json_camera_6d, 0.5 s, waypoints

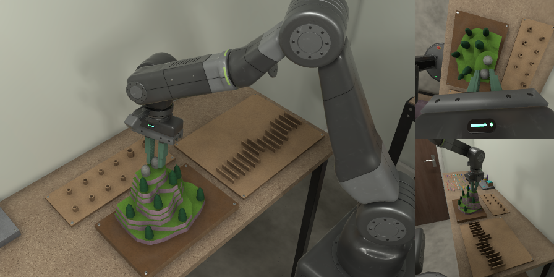R -122 50 1143, -8 84 54, -89 -31 34, 21. Base. Camera 972, -1 -73 -68
{"arm": {"position": [-0.122, 0.050, 1.143], "rotation": [-0.451, 0.451, -0.770, -0.889, -0.308, 0.340], "gripper": 0.021}, "base": [0.000, 0.000, 0.000]}

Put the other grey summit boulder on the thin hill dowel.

{"arm": {"position": [-0.121, 0.053, 1.146], "rotation": [-0.451, 0.451, -0.770, -0.888, -0.309, 0.340], "gripper": 0.036}, "base": [0.000, 0.000, 0.000]}
